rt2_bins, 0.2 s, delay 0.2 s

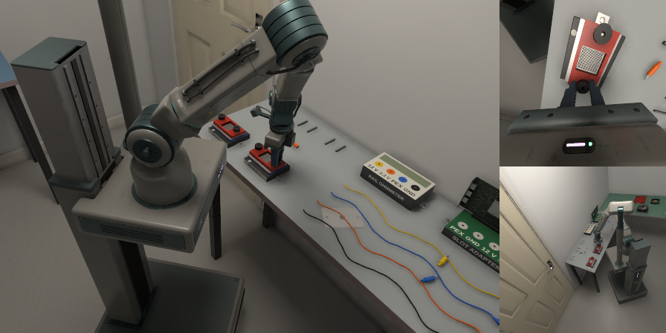R 319 260 860, -1 1 -100, 30 95 1, 24. Base. Camera 381 -634 1617, -12 74 -66, 98 19 4

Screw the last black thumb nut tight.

0 128 127 127 128 128 44 219 128 128 128
